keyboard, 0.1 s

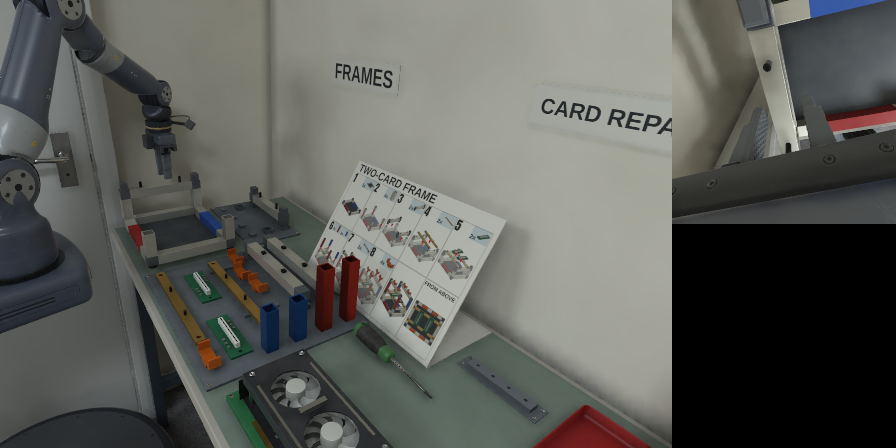R -480 397 1194, 0 100 0, 65 0 -76, 37. Base. Camera 547, 2 41 91, 100 -5 0

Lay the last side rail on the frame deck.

> d13 r4 w2 q4
